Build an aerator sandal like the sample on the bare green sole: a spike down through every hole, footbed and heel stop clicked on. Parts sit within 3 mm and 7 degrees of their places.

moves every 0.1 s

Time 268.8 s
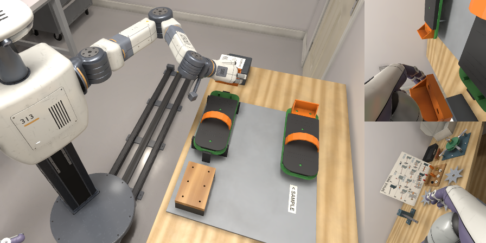C550 R420637277597520513507529405096t515488623i521606624m504606625r487607622l472604602e308671281 L540675453524562575405500531083t515500624i524403625m506402625r490457556l478458551e477646502

L500528501
L500527500
L500525499
L500521499t499480501i500510502
L500514500
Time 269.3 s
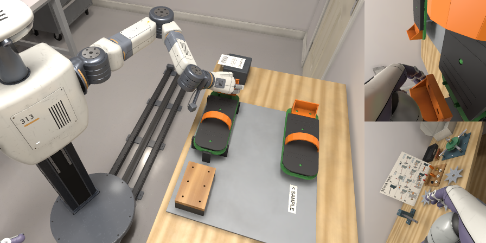C550 R420637277597520513507529405096t515488623i521606624m504606625r487607622l472604602e308671281 L540688453524562575405500531083t515500624i524403625m506402625r490457556l478458551e477646502

L500507500
hold
hold
L499501500499499500500
L499502499498499500500
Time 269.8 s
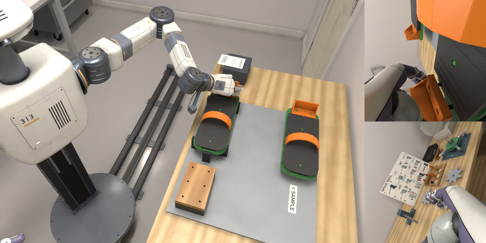C550 R420637277597520513507529405096t515488623i521606624m504606625r487607622l472604602e308671281 L540690453524562574405500530083t514500624i524403626m506402625r490457556l478458551e477646502

L499504499498499500500t502480500i499510501
L500505500
L500506500
L500505500
L500506500
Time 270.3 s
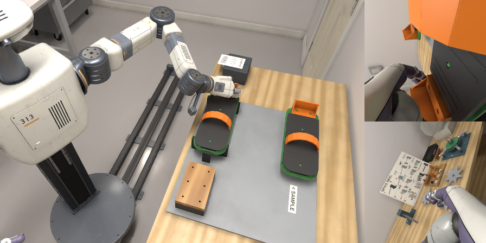C550 R420637277597520513507529405096t515488623i521606624m504606625r487607622l472604602e308671281 L540692453523563574405501530083t515500624i524403625m506402625r490457556l478458551e477646502

L500506500
L500505499
L500504499
hold
hold
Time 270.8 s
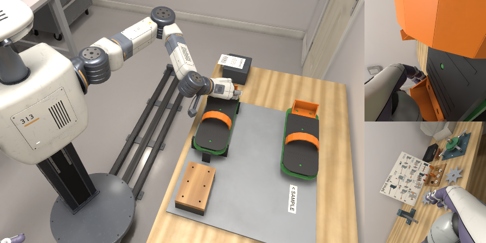C550 R420637277597520513507529405096t515488623i521606624m504606625r487607622l472604602e308671281 L540694453524563574405501530083t515500624i524403625m506402625r490457556l478458551e477646502

hold
Lt501485501i500508501m500507500
L500499500t500495500i500503500m500502500
L500498500t500501500i500499500m500499500
L500497500499500500500t500503500i500497500m500497500
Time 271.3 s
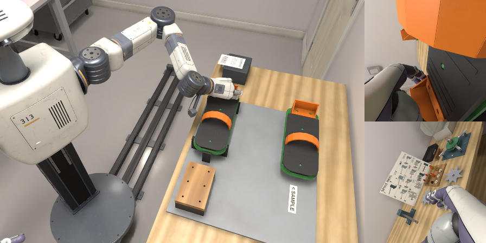C550 R420637277597520513507529405096t515488623i521606624m504606625r487607622l472604602e308671281 L540694453524563574405501530086t514502624i524401625m506401625r490457556l478458551e477646502

L499495499496500500500t500505500i500495500m500495500e495503504
Re500500500 L499492499492501501500t500512498i500493499m500492500r500502504l501502503e490504508
L499489499487501502500t501509499m500494500l500501503
L500487498482502502500m500497500r500502507l500501504
L502488498480502502500r500500504l500501502
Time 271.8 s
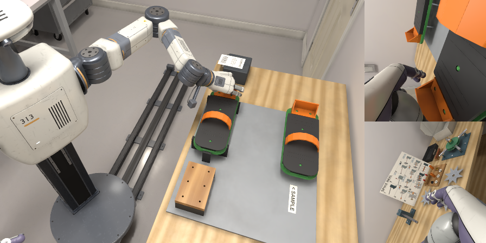C550 R420637277597520513507529405096t515488623i521606624m504606625r487607622l472604602e308671281 L539690452523577559405505531096t515513623i524393624m506393625r490459562l478459555e472647506

L506488498480502502500t500499500i500501500r500500504l501502504
L511491498480502503500
L515494498480502503500r500500502l501500504
L517495498480502503500r500500502l500500502
L516496499480502502500
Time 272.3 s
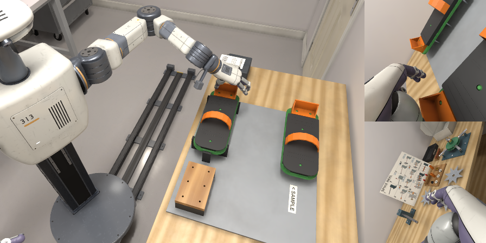C550 R420637277597520513507529405096t515488623i521606624m504606625r487607622l472604602e308671281 L545687450520593530406510532096t515512623i524395624m506393625r490459565l479461559e464649510

L516496499479502502500r500501501
L516498499480502502500e491509504
L516505501481502502500e493508503
L515512502484502502500
L511517504489501501500
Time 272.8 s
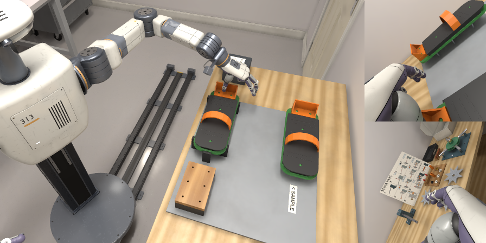C550 R420637277597520513507529405096t515488623i521606624m504606625r487607622l472604602e308671281 L553689449517599499406516531096t515512623i524394624m506393625r490460566l478461559e461652512

L507517503493501500500
L502517502
L501516501
L500518501500500501500
L500524502
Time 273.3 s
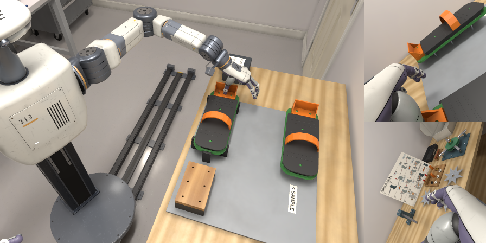C550 R419638277597520513507529405096t515488623i521606624m504606625r487607622l472604602e308671281 L554693448516599494406517531096t513513622i524394624m506393625r490460566l478461559e460651512

L501529504
L500533505t504498501
L500535506t506497501
L500537508t508497501
Lt511497501
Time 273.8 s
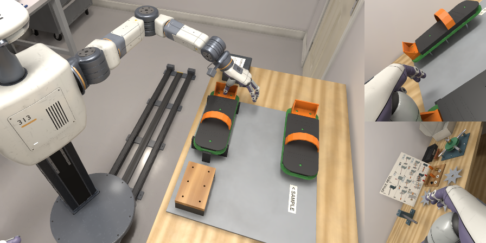C550 R419638276597519513507530405096t515488623i521606624m504606625r487607622l472604602e308671281 L553694447511599496406512533096t507513621i524394624m506393625r490460566l478461559e463650511

L502536511t514497502
Lt516497502e487508506
Lt516496502
Lt517494502
Lt518494502
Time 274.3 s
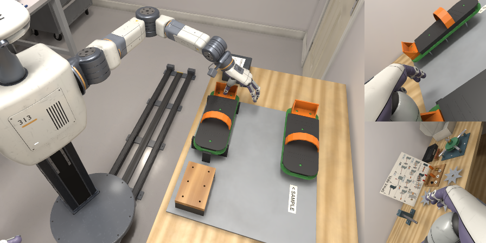C550 R419638277597519513507529405096t515488623i521606624m504606625r487607622l472604602e308671281 L554694447511599497407511534096t510514621i524394624m506393625r490460566l478461559e464651511

L499532510t518494501
L499528509t518495501
L499519507
L500508506t512496501
L499497505498496492500t510497501
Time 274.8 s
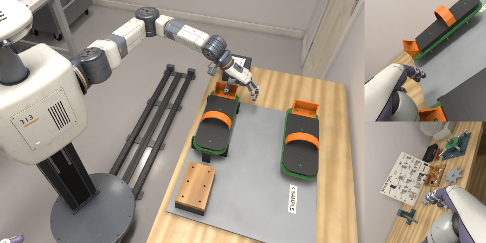C550 R420638277597520513507529405096t515488623i521606624m504606625r487607622l472604602e308671281 L554694449510599497406511533096t515511623i524394624m506393625r490460566l478461559e463651511

L497486501500497492500t510498500
L494479497504498493500t501498500
L489479497510498495500t498501500e499502500
L485486498515498497500t495503500
L483495500517498498500t496503500
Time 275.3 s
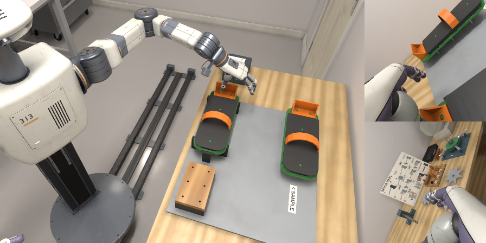C550 R420637277597520513507529405096t515488623i521606624m504606625r487607622l472604602e308670281 L549686449518598511406513531096t517511623i524394624m506393625r490460566l478461559e461651512

L482503502519499499500t498502500
L482505502519499499500t499501500
L482506502519499498500t501501500
L484507502519498498500t499500500
L487510503519498499500
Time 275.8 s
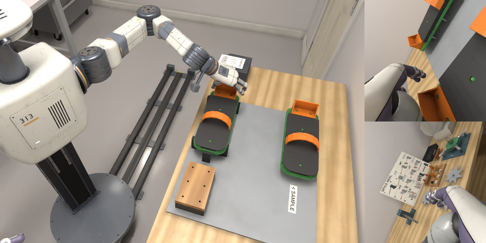C550 R420637277597520513507529405096t515488623i521606624m504606625r487607622l472604602e308671282 L541688451520589542405506532096t515512623i524394624m506393625r490460566l478461559e464649511

L493515503519498499500t499500500
L498517503517498499500
L500516502513499499500
L501511502509499500500
L500506501
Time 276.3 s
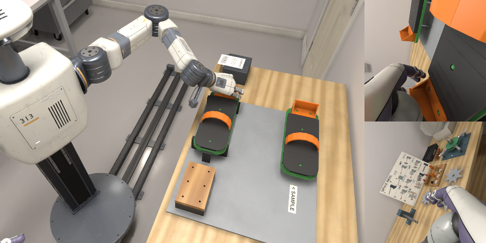C550 R420637277597520513507529405096t515488623i521606624m504606625r487607622l472604602e308671282 L540695453520577561405500531096t515512623i524394624m506393625r490460566l478461559e471647506

L500502500
hold
hold
Lt500492501i500506501m500505500
Lt500491501i500509501
Lt500492501i500508501m500505500
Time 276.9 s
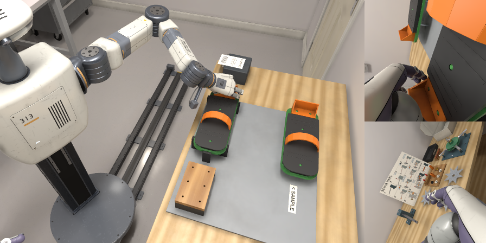C550 R420637277597520513507529405096t515488623i521606624m504606625r487607622l472604602e308671282 L540695453520577561405500530090t515504624i524402625m506398625r490460566l478461559e472647506

Lt500494500i500506500m500505500
Lt500499500i500501500m500505500
Lm500505500
Lm500505500
Lt500497500i500503500m500501500
L500500500t500490501i499506501m500503500r500500499
Lt501483501i499508501m500506500r500500497l501499498
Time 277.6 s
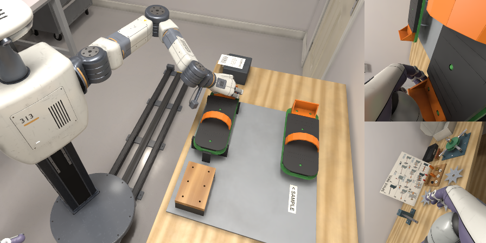C550 R420637277597520513507529405096t515488623i521606624m504606625r487607622l472604602e308671282 L540695453520577561405500530084t515503624i524404625m506403625r490460566l478461559e472647506

Lt501479501i499511501m500509500
L500498500r500500497l501499497
L501496500t501479501i499512501m500510500r500500497
Ll500500498
L500497500t500479501r500500497l500500498
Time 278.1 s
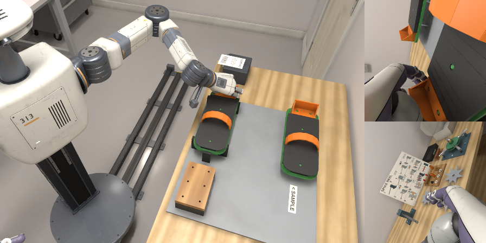C550 R421637277597520513507529405096t515488623i521606624m504606625r487607622l472604602e308671282 L540694453520577561405500531083t515502624i524404625m507404625r490460561l479460555e472647506

hold
Lr500499497l500499498
hold
L500500500r500499498l500499498
L500502500
L500503500
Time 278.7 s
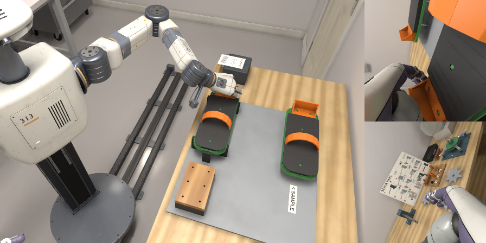C550 R420637277597520513507529405096t515488623i521606624m504606625r487607622l472604602e308671282 L540695453519577561405500531083t515502624i524404625m507404625r490459557l478459552e472647506

Lr500499499l500499498
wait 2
L500501500t500488501i500506501m500505500l501500500
Lt500499500i500501500m500501500l500500501
Lt500502500i500498500m500498500r500501500
L499499499t500504500i500496500m500496500
L499493498t500508499i500491499m500491500r500501502l500501501
L499485497t501509499i500492499m500491500r500500504l501502504
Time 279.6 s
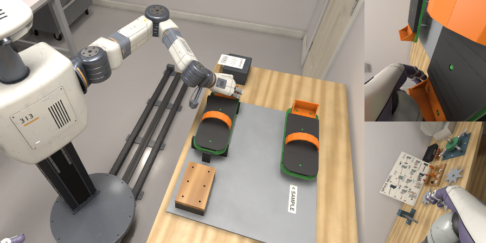C550 R420637277597520513507529405096t515488623i521606624m504606625r487607622l472604602e308671282 L540694453519577561405500530094t515507624i524399625m507399625r490459557l478458552e472646506

L498476494t500505499m500494500r500501503e502504499
L497468492499500500500r500501506l501503504
L497461491497500501500l501501503
L498455492494500502500r500500504l501501503
L498450492488500504500
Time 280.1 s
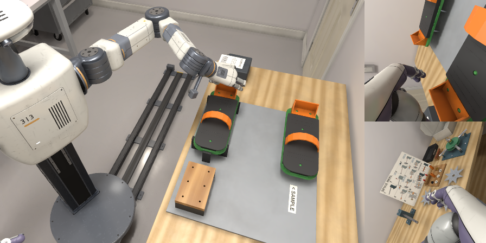C550 R420637277597520513507529405096t515488623i521606624m504606625r487607622l472604602e308671281 L539678449519579558405500531096t515513623i524394624m507393625r490460564l479461558e473647505

L498448493484500505500r500500502l500500502
L498456494485500505500
L498467496489500504500
L499482498494500502500
hold
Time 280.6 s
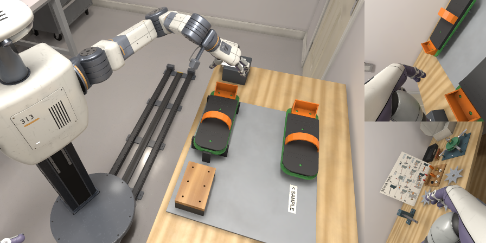C550 R420637277597520513507529405096t515488623i521606624m504606625r487607622l472604602e308671281 L538660446513591540405500531096t515513623i524394624m507393625r490460566l479461559e475647503

hold
hold
hold
hold
hold
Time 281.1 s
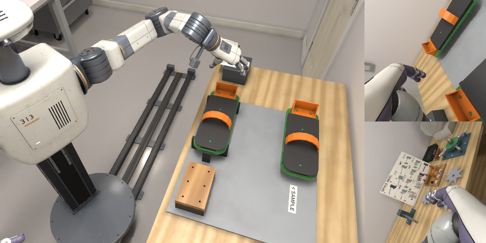C550 R420637277597520513507529405096t515488623i521606624m504606625r487607622l472604602e308671281 L538660446513591540405500531096t515513623i524394624m507393625r490460566l479461559e475647503

hold
hold
hold
hold
hold
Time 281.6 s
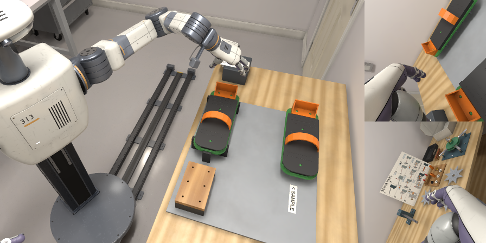C550 R420637277597520513507529405096t515488623i521606624m504606625r487607622l472604602e308671281 L538660446513591540405500531096t515513623i524394624m507393625r490460566l479461559e475647503

done
